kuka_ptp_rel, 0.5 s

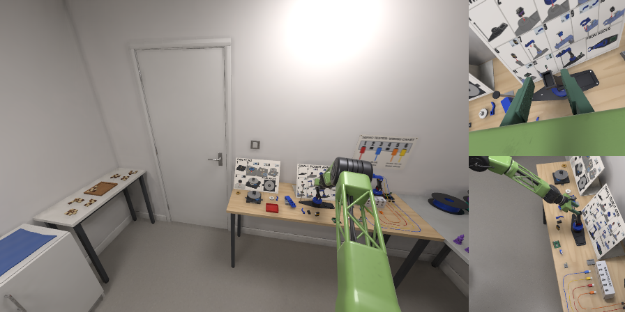R joints 13 68 63 68 6 110, 1249 -247 194, 74 -7 -67, -12 -99 -3, 50. Torso joints 816. Base. Camera 30 211 970, 89 16 -42, 18 -98 0

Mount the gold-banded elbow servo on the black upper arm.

PTP_REL {A1 -2.02, A2 -4.11, A3 10.93, A4 17.72, A5 -13.75, A6 -1.61}
